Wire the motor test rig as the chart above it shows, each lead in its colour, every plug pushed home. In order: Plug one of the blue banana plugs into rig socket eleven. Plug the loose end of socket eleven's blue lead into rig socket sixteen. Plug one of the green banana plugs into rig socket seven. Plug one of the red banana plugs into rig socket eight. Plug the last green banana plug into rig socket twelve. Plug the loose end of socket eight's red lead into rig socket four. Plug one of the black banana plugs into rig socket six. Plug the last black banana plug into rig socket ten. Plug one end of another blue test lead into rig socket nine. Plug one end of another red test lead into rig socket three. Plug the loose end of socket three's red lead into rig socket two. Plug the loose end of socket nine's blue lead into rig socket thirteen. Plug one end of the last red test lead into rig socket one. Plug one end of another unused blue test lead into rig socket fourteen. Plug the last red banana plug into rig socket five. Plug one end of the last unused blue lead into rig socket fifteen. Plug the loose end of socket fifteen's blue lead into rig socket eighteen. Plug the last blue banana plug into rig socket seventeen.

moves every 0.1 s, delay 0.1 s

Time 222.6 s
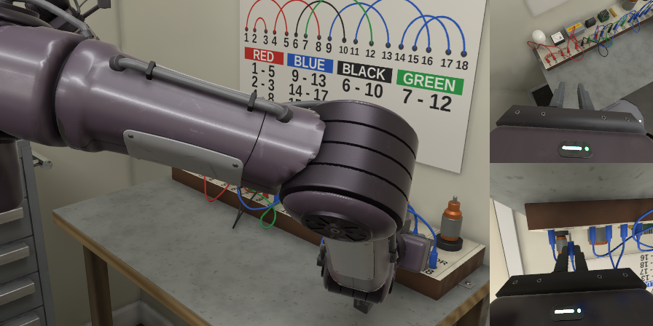C520 R573611452559527576421500561012e520540344 L434562527554582519521510403024e325517497

R503505503
R501507501
R499508499
hold
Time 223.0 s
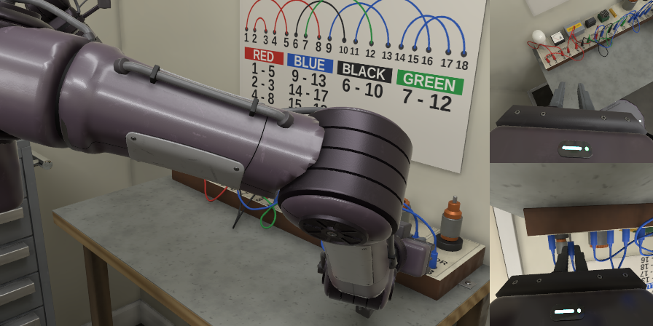C520 R574613453559526576421500561012e520542346 L434562527554582519521510403024e325517497

hold
hold
R499505499
R499509499
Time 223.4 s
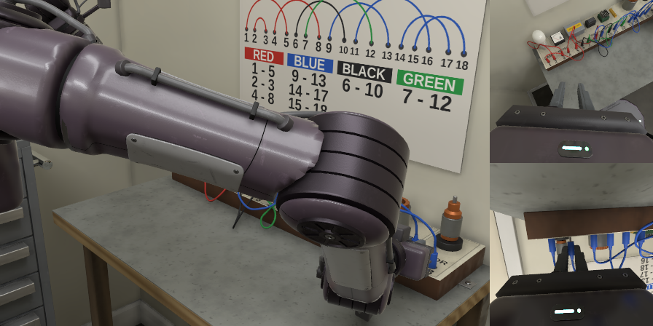C520 R574614453559526576421501561012e520543347 L434562527554582520521510403024e325517497

R499510499
R499511499
R499515499
R499517499499500501500
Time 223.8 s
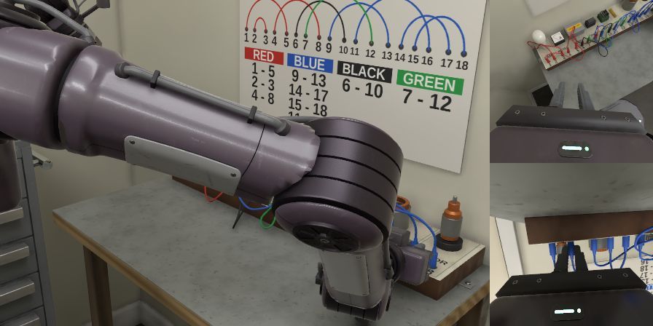C520 R574616453560525576421500561012e520545348 L434562527554582520521510403024e326517497

R499515499
hold
hold
R499508499498500501500
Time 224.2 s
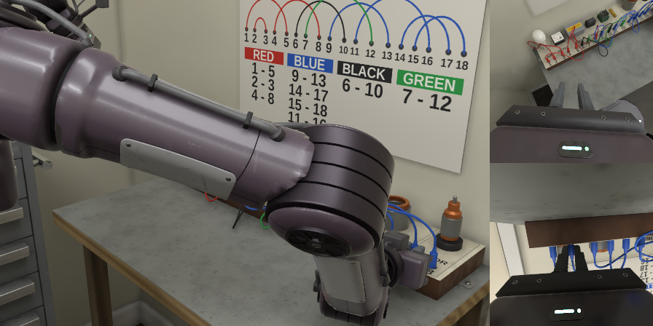C520 R574617453560523576421500562012e519546349 L433562527554582520521510403024e326517497

R499502499500500500510
R499500499
hold
hold
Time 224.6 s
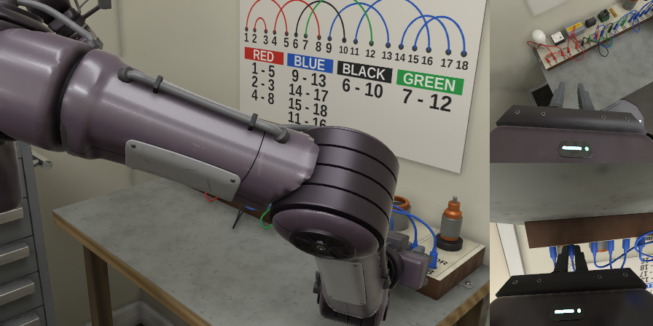C520 R574617453560522577422500562012e519546349 L434562527554582519521510403024e326517497

hold
hold
hold
hold
hold
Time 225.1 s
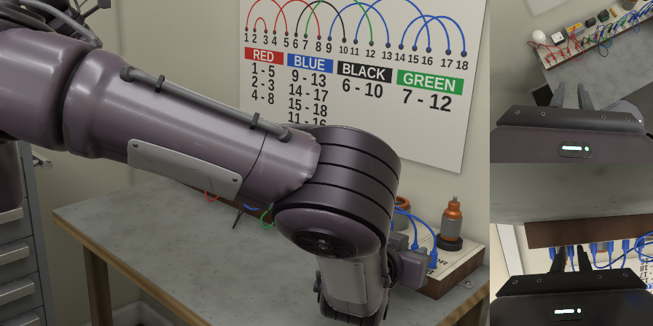C520 R574617453560523577421500562022e519546349 L434562527554582519521510403024e325517497

R497498496
R493496491
R486494482
R479493474
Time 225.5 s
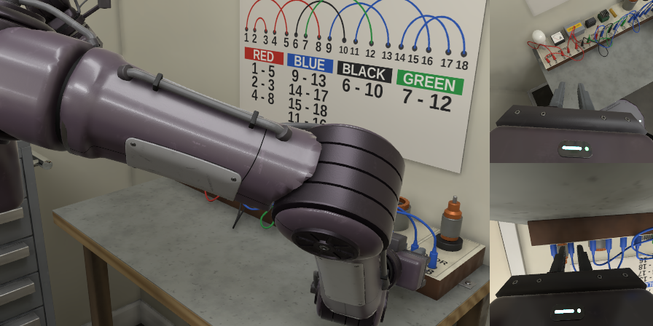C520 R572616450560523576421500562022e519545347 L434562527554582519521510403024e325517497

R473492465e498488473
R470490461498500501500e495486466
R470483462494499503500e490479455
R472475467489499505503
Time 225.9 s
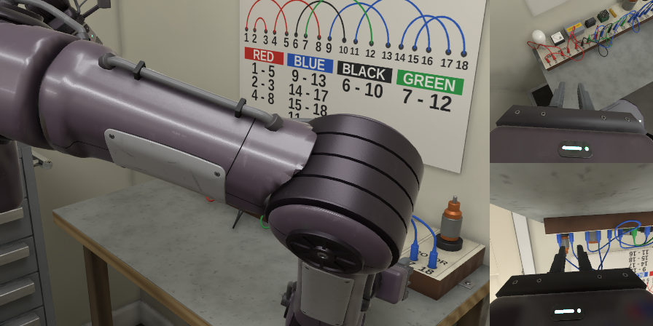C520 R560612435560526576422501562022e518540333 L434562527554582519521510403024e325517497

R476469477485498507500
R480466485483497509500
R483466490482496510500
R485468492482496510500
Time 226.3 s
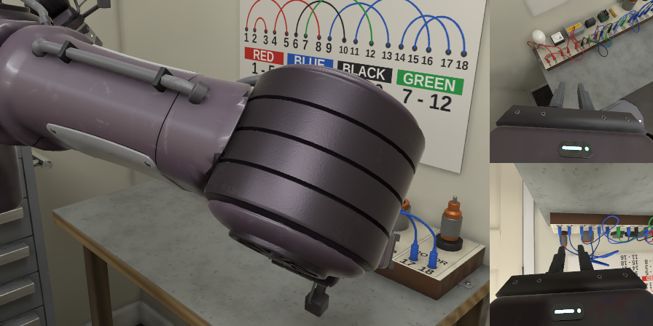C520 R550599426553548569419505559025e509528312 L434562527554582520521510403024e325517497

R487469493482496510500
R488468493482496510500
R488466492481496510500
R487464492480495512500
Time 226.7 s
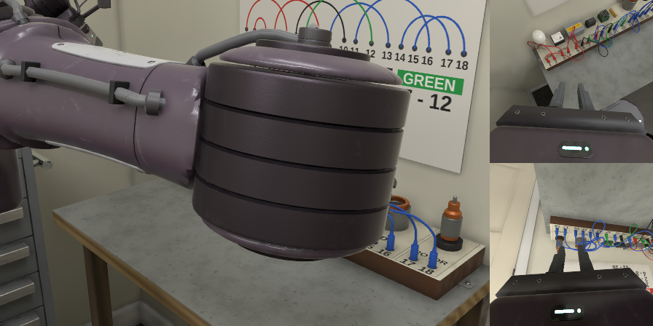C520 R544585423541572557414508551025e507523308 L434562527554582520521510403024e326517497

R487461492479495513500
R487461492479495513500e521473541
R486463493481495513500e516467541
R488471495485495511500e509467533
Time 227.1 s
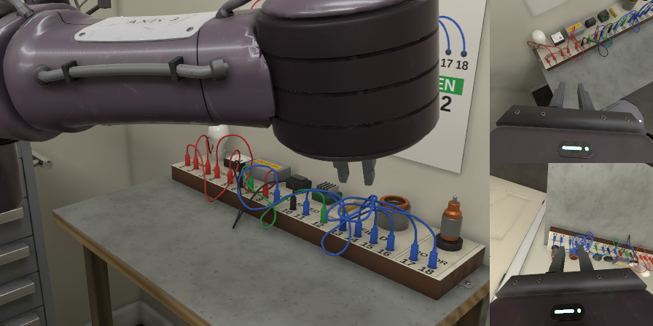C520 R539570420522591535409506541025e515515321 L434562527554582520521510403024e326517497

R492480496490497507500e502468523
R496488497494499503500e499477513
R499494498498500501500
R500499498
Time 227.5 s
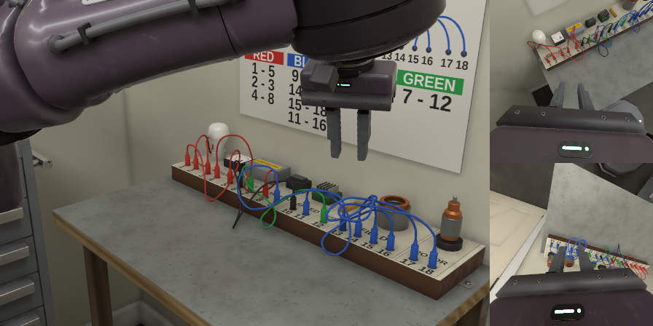C520 R536562419512596523407503537025e516503330 L434562527554582519521510403024e325517497

hold
hold
hold
hold
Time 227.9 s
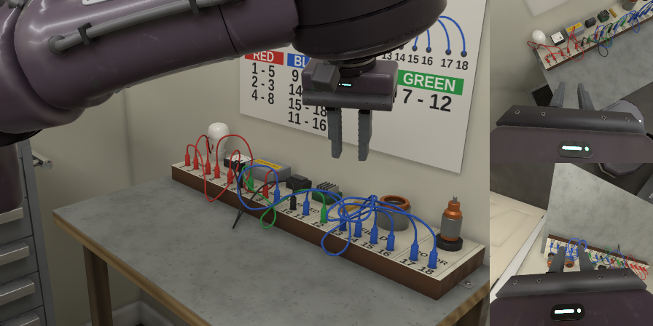C520 R536562419512597523407502537025e516502330 L434562527554582519521510403024e325517497

hold
hold
hold
hold
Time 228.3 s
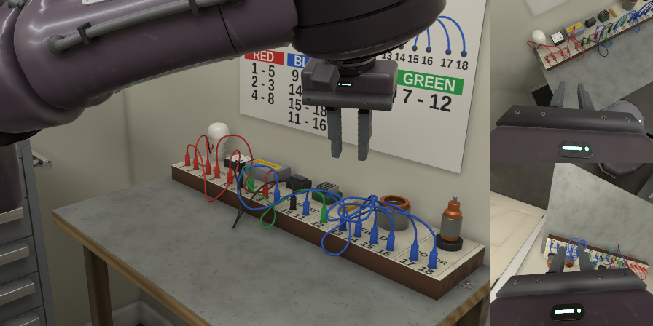C520 R536562419512597523407502537025e516502331 L434562527554582519521510403024e325517497

hold
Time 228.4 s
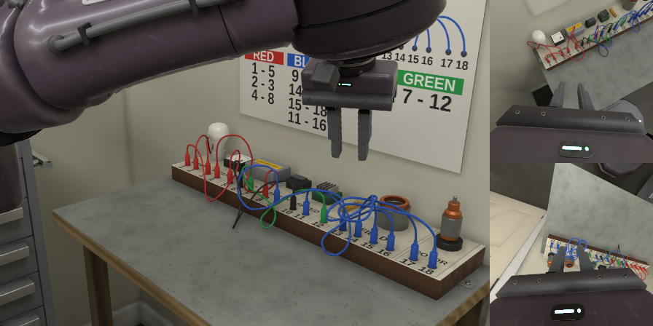C520 R536562419512597523407502537025e516502331 L434562527554582519521510403024e325517497

R499499499
done
